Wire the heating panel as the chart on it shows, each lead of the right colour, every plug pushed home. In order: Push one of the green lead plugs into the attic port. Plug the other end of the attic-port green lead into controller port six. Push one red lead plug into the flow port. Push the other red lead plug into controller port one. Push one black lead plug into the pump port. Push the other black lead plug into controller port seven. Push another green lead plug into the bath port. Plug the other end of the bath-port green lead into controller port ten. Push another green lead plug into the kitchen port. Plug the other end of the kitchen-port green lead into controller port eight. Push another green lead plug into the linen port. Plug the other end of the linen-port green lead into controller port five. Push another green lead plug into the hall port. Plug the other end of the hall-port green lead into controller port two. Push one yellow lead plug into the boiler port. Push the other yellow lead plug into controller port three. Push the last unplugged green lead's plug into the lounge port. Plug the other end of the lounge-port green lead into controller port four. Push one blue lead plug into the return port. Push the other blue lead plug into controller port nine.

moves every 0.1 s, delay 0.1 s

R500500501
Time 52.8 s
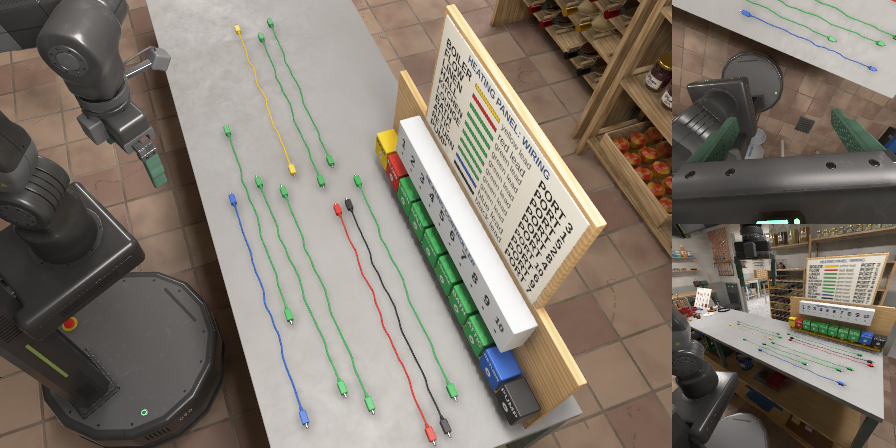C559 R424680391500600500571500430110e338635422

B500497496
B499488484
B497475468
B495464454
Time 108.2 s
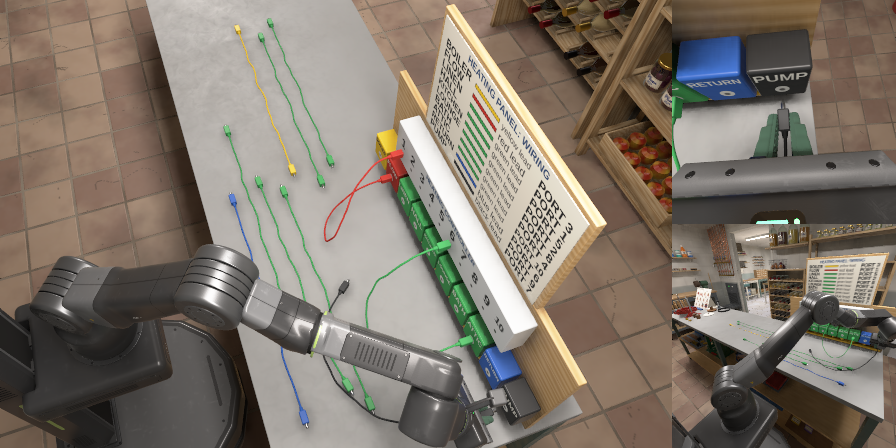C559 R568774317557579520533500406013e456697346

R504499502
R509499504
R510499504
R507498503
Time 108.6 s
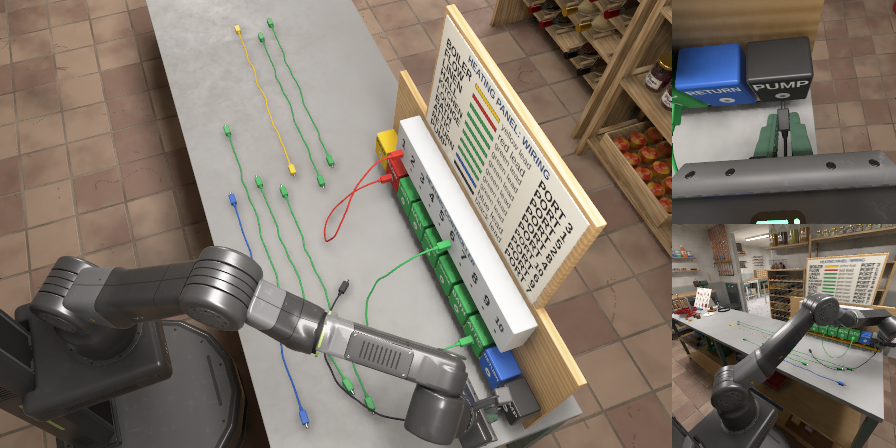C559 R572774318557579520533500406013e458699346

R505498503
R505499503500500499500
R507501503500500499500
R508501504
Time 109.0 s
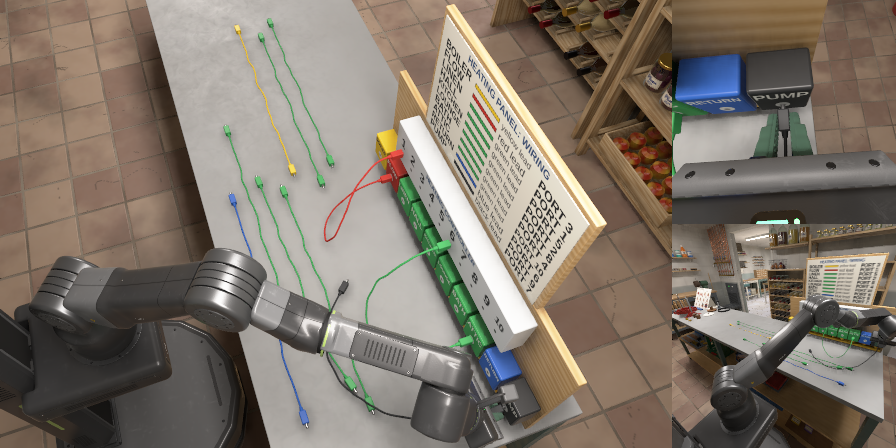C559 R573774319558579521533500406013e459701346

R509501504500500498500
R510501504
R507501503
hold
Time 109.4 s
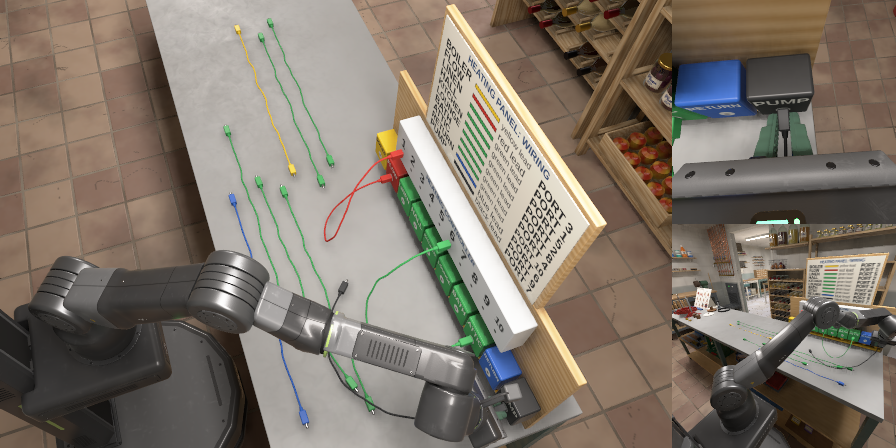C559 R575774319557579521533500406013e460703346

R507501503501501498500
hold
hold
hold
R504501502499500498500
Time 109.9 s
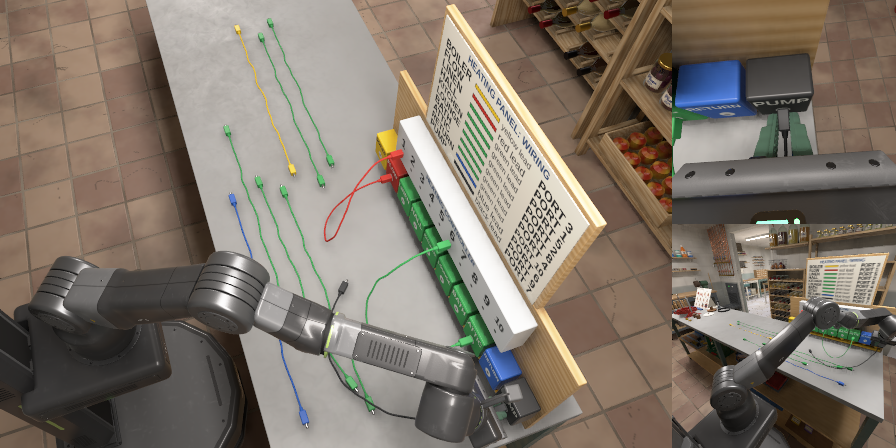C559 R575774319557579521533501406013e460703346

R501501501499500499513
R500501501
hold
hold
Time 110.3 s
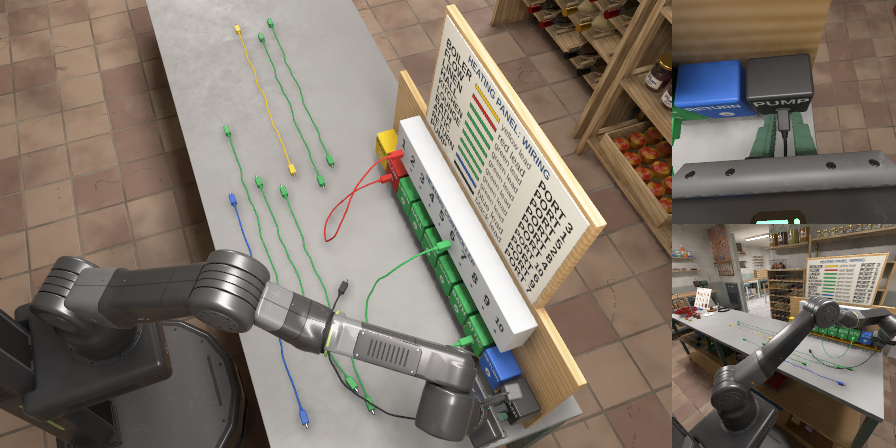C559 R575775319558579521533500406026e460702347

R498497500
R494491499500500500500
R490485498
R481476496
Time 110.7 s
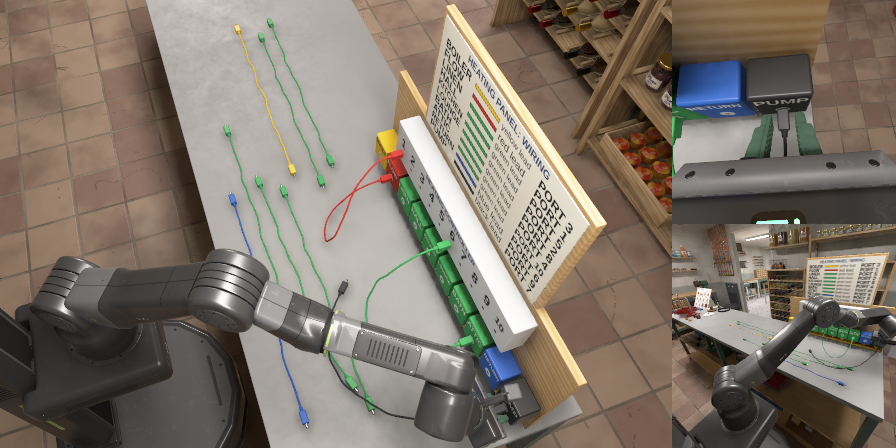C559 R572771319558579521533500406026e458700346

R472471496500499500500
R464471510499495501500
R459476527499491503500
R459481541498488504500
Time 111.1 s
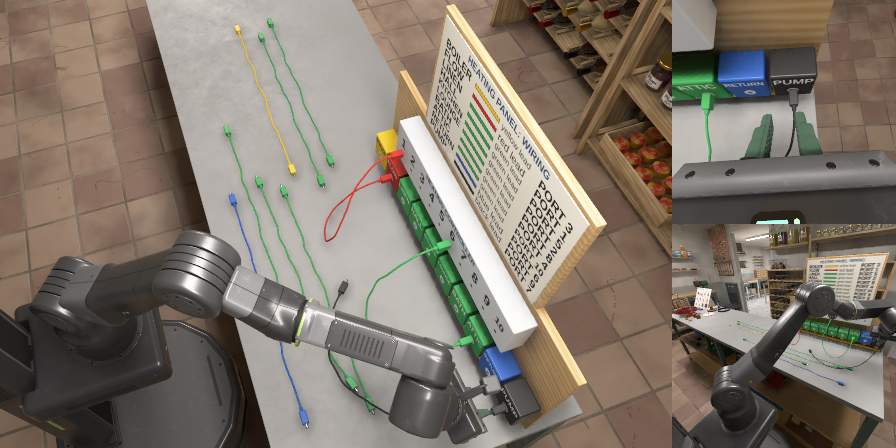C559 R559760323555580524540500408026e446685349

R461486545498487504500
R462488547498486504500
R461488547498486504500
R461487548498486504500
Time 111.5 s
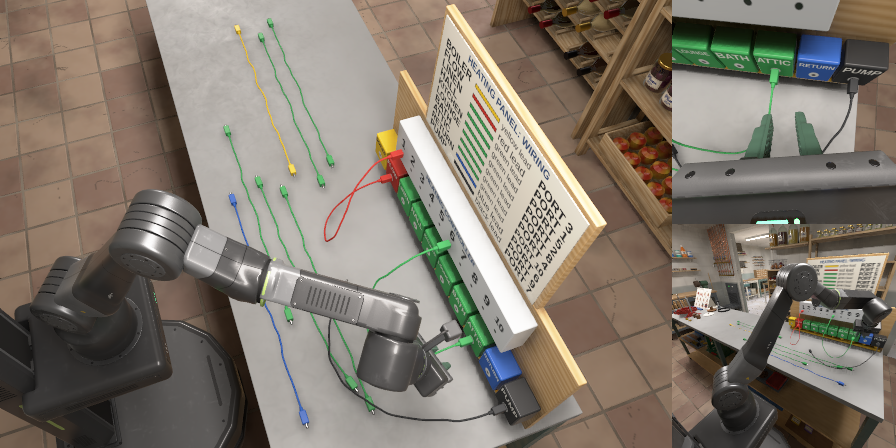C559 R540754345544584532559500419026e434673358

R462487547498486504500
R462487547498486504500
R461488547497486503500
R461493547497486503500
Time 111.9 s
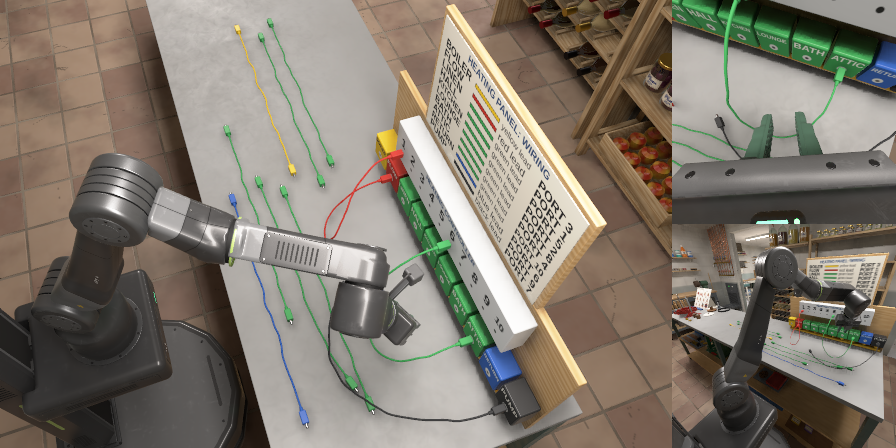C559 R526750363535587536572500431026e422664366

R462501547497486503500
R466515544497486503500
R469528541497487503500
R473538535498489502500
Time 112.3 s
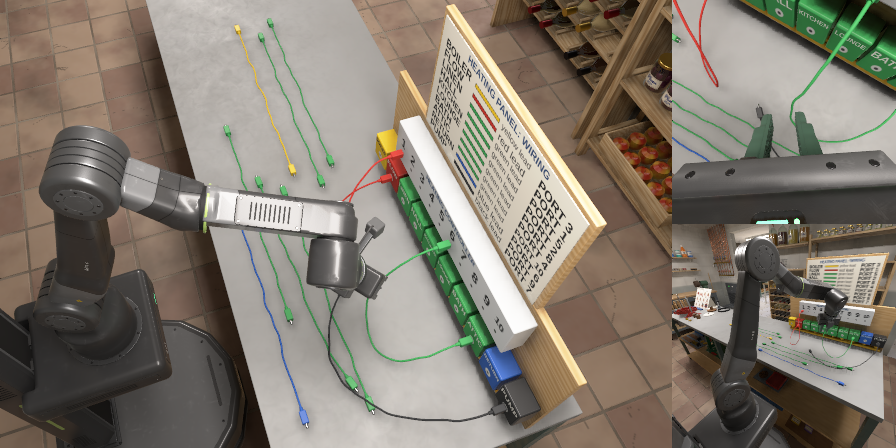C559 R510758384522590537586500449026e415661373

R477543529498491501500
R485543519498493501500
R491539510499495501500
R495531504500497501500
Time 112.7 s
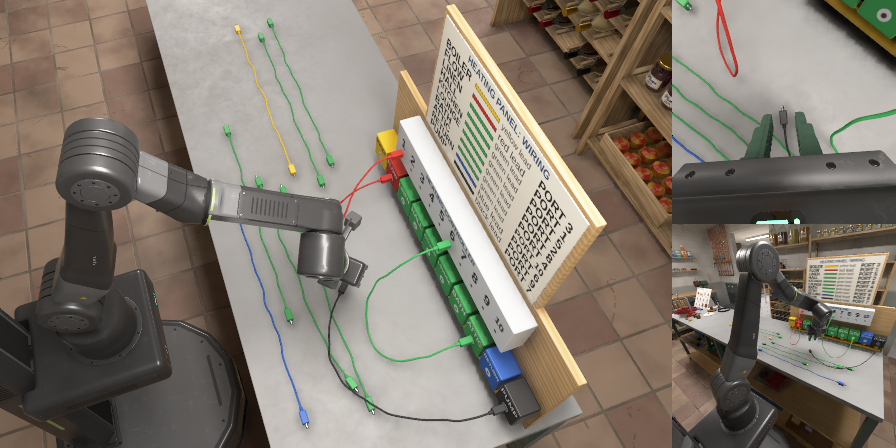C559 R504774391518591537590500457026e420664377

R498521501
R499511500
hold
hold
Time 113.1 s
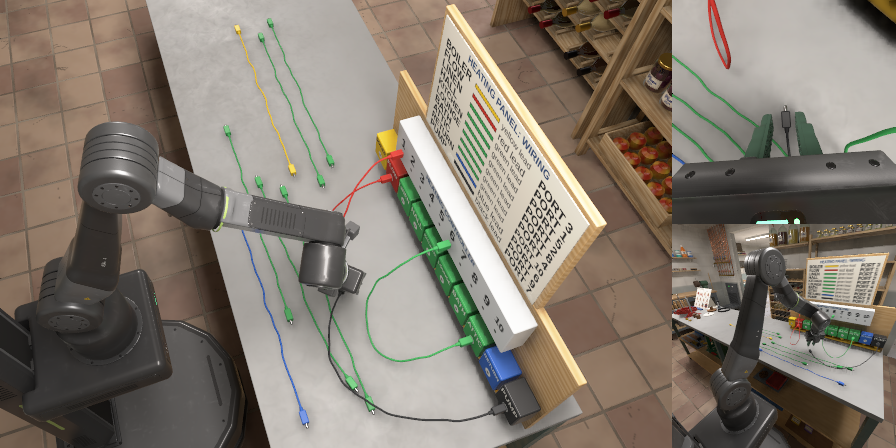C559 R504780391517591538591500458026e424665377

hold
R499506500
R499514499
R499519499499500500500
R499520498
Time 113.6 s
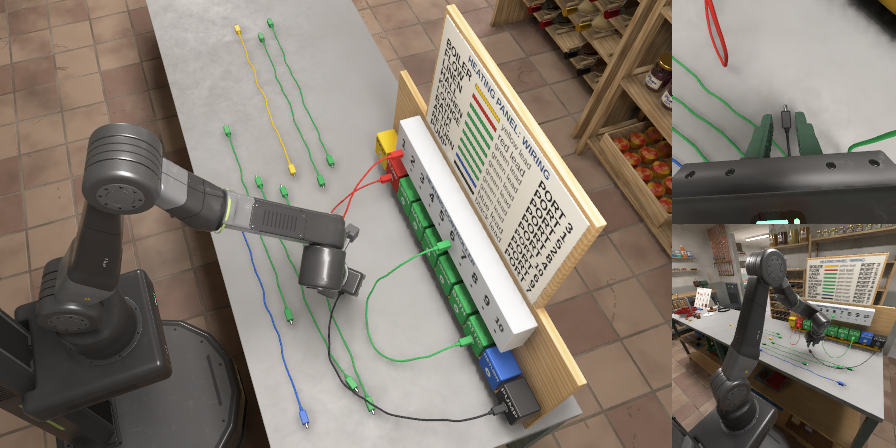C559 R504785391517591537591500458026e427667377

R499518499
R499514499
R498510500
R498506500
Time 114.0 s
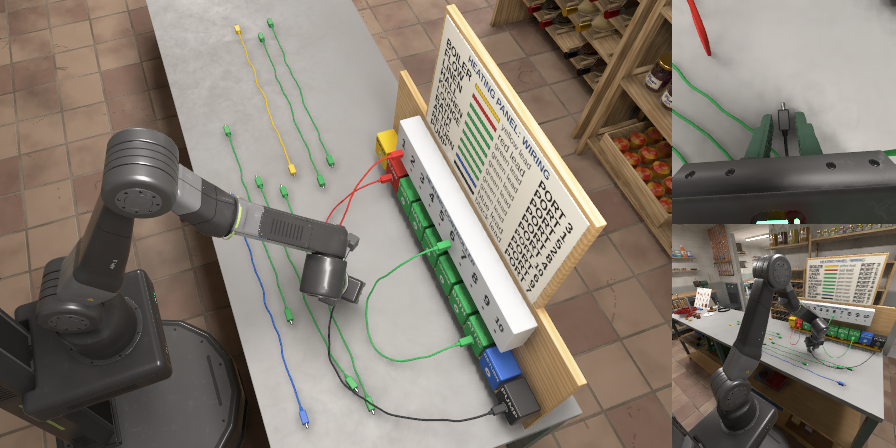C559 R504792390517591537591500458026e431670377

R499502500
hold
R500499500500500499474
hold
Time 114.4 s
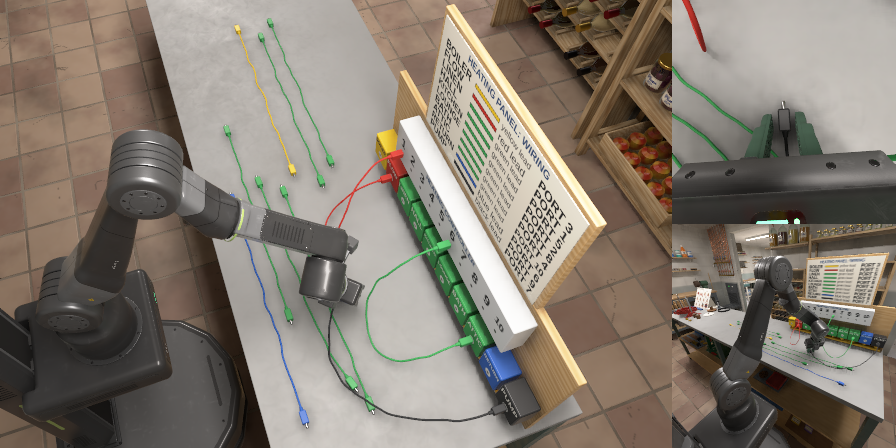C559 R504793390517591537591500458026e432670377

R499499500500500500500
hold
hold
hold
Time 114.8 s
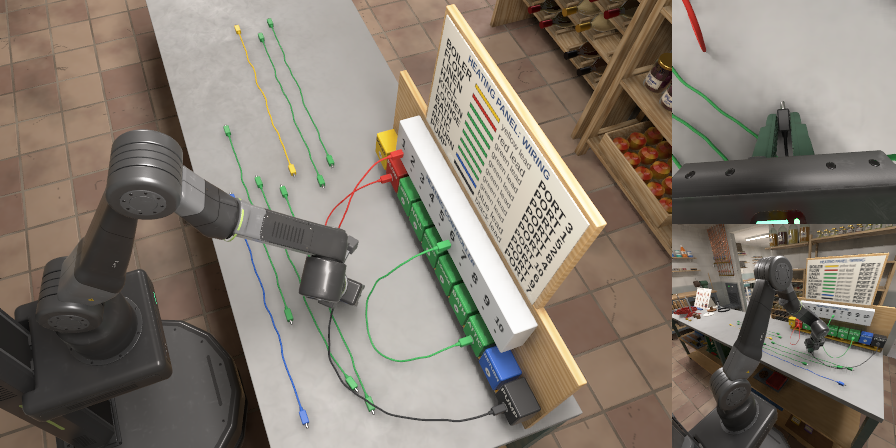C559 R504793390517591537591500458013e432670377

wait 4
R499500500
hold
hold
R499487500
R499472500500501500500
R499456499500502500500
R502448498500504500500
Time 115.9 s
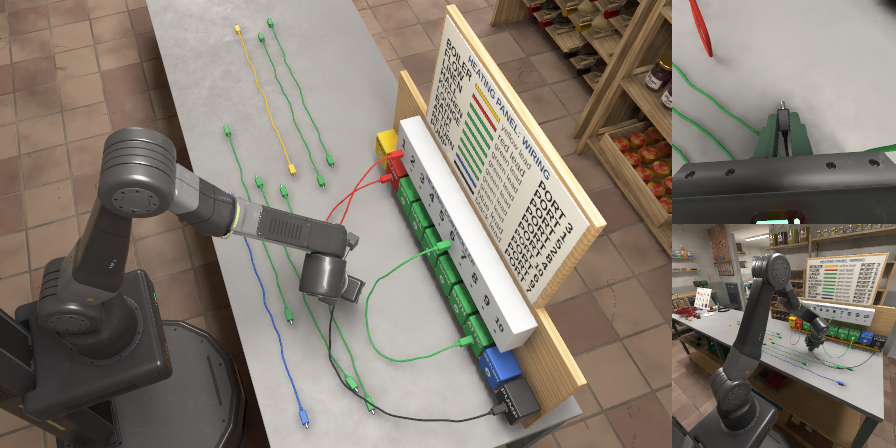C559 R504783390518591537590500456013e425666377

R509444493500509500500
R518445487500516500500
R527450479500522500500
R532455474500526500500
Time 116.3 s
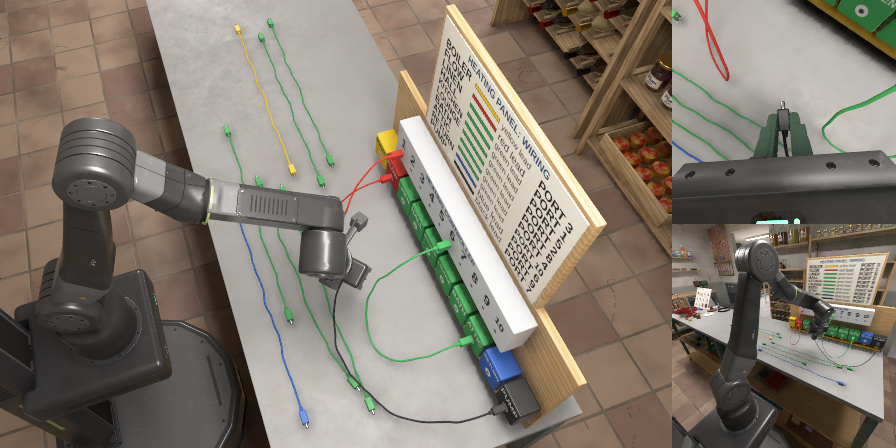C559 R512759384525591532578500437013e415661375

R534457472500528500500
R536457473500529499500
R540463478500527499500
R544472484500523500500
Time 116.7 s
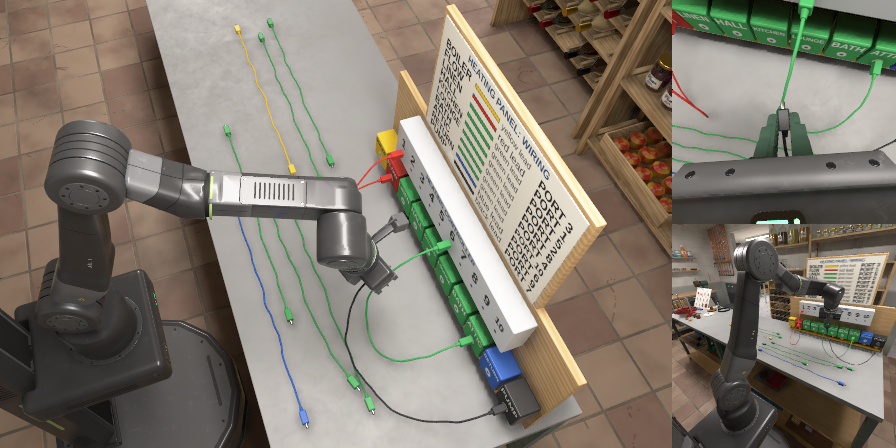C559 R526743374535591520550500413013e418662374

R543489495500515500500
R539503506
R530508509499501499500
R520507508
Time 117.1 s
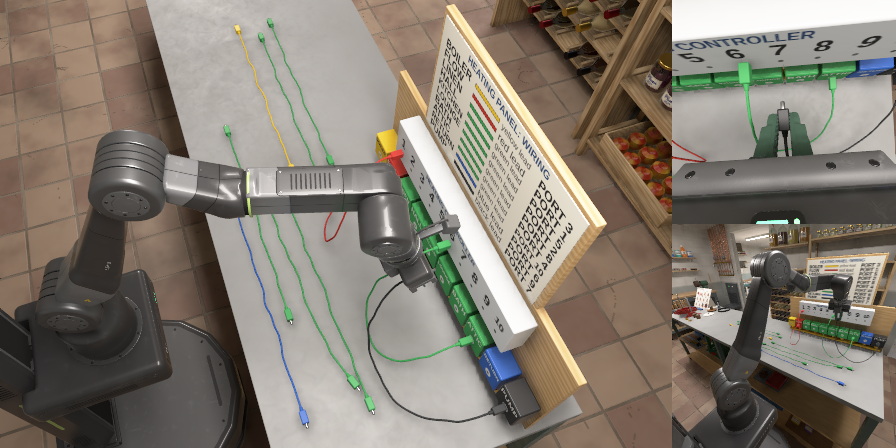C559 R545740373538592513533500406013e432670376

R509503505500500499500
hold
hold
hold
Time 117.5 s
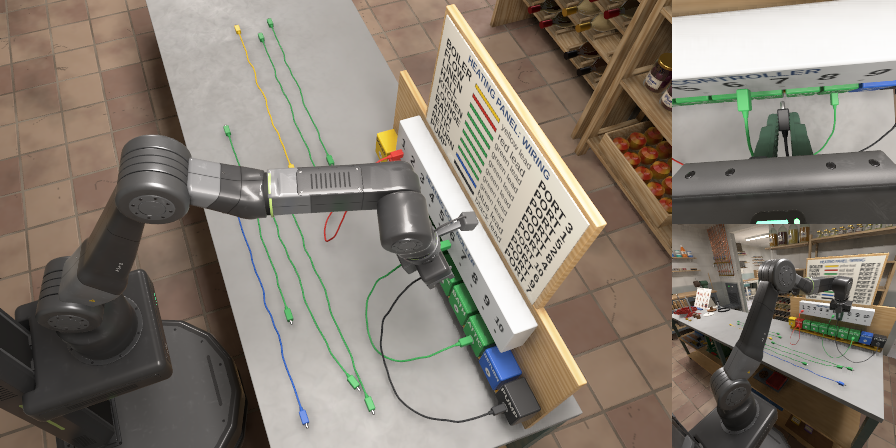C559 R548741374538591513533500406013e434672376

hold
R504499502
R509499503
R509500503
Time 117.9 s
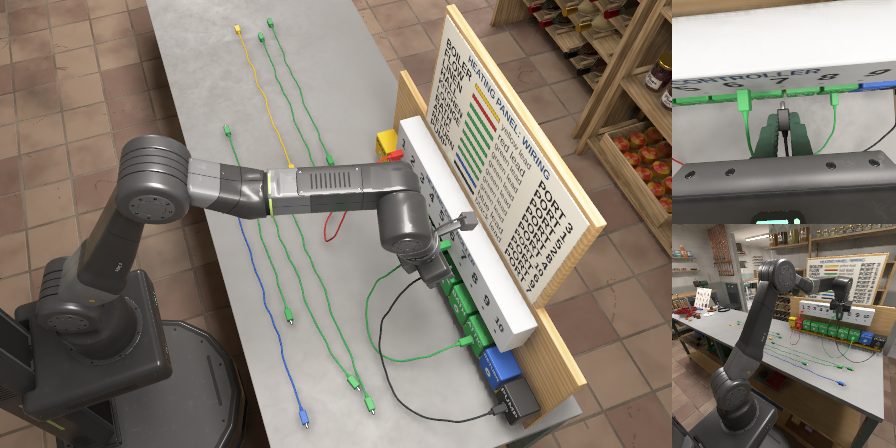C559 R549741375538591513533500406013e436673377

R507499503
R505498503
R505499503
R506499503501500499500
